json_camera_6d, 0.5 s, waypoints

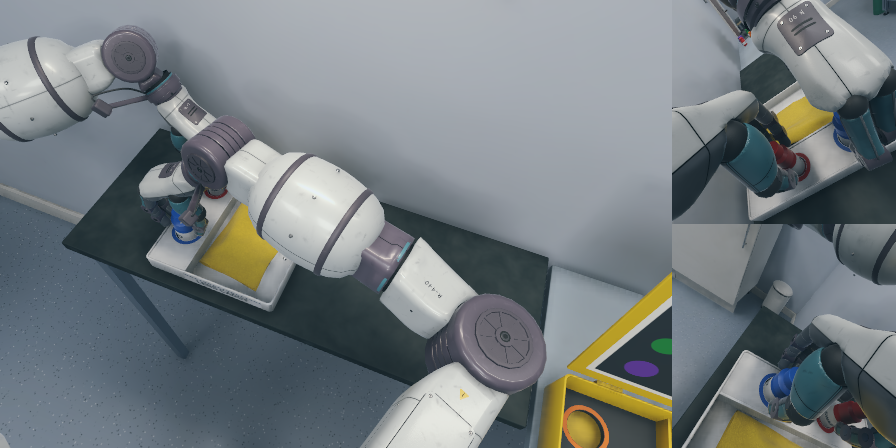R -290 -6 832, -4 54 84, -92 -34 17, 48, tips 21 22 153, 30 90 155, 6 90 155. L -247 -102 881, -4 55 83, -92 -34 18, 35, tips 21 -29 154, 30 -86 155, 6 -82 155. Base. Camera 777, 4 -55 -84
{"right": {"position": [-0.290, -0.006, 0.832], "rotation": [-0.382, 0.766, -0.517, -0.923, -0.343, 0.174], "gripper": 0.048, "thumb": [0.021, 0.022, 0.153], "index": [0.030, 0.090, 0.155], "middle": [0.006, 0.090, 0.155]}, "left": {"position": [-0.247, -0.102, 0.881], "rotation": [-0.386, 0.758, -0.526, -0.922, -0.343, 0.181], "gripper": 0.035, "thumb": [0.021, -0.029, 0.154], "index": [0.030, -0.086, 0.155], "middle": [0.006, -0.082, 0.155]}, "base": [0.000, 0.000, 0.000]}

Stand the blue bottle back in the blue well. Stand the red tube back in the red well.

{"right": {"position": [-0.290, -0.009, 0.827], "rotation": [-0.382, 0.766, -0.517, -0.923, -0.343, 0.174], "gripper": 0.059, "thumb": [0.021, 0.018, 0.153], "index": [0.030, 0.097, 0.155], "middle": [0.006, 0.097, 0.155]}, "left": {"position": [-0.247, -0.105, 0.876], "rotation": [-0.386, 0.758, -0.526, -0.922, -0.343, 0.181], "gripper": 0.046, "thumb": [0.021, -0.025, 0.154], "index": [0.030, -0.091, 0.155], "middle": [0.006, -0.091, 0.155]}, "base": [0.000, 0.000, 0.000]}
